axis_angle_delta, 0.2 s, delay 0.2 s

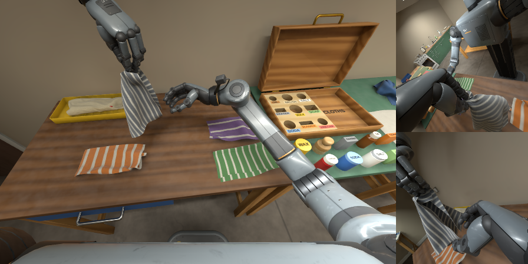R 516 92 1066, -43 83 -34, 89 46 1, 37, tips 17 20 123, 26 73 124, 6 74 125, -15 73 121. L 514 186 1206, 0 0 -100, 52 85 0, 0, tips 16 -34 124, 24 -50 125, 6 -50 126, -13 -48 121. Base. Head 0 52. Camera 125 0 1414, 62 0 -79, 0 -100 0

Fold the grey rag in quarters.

right position: -1.5 1.4 -0.8; gripper: 3.5; thumb: -0.1 0.1 0.0; index: 0.0 0.0 0.0; middle: 0.0 -0.2 -0.1; ring: 0.0 0.0 0.0
left rotation: -0.01 0.22 0.98 0.1; thumb: 0.5 -3.2 -1.4; index: -0.1 1.9 -0.9; middle: 0.0 1.1 -0.6; ring: 0.0 0.0 0.0
base: 0.0 0.0 0.0
head: 0.1 -0.1
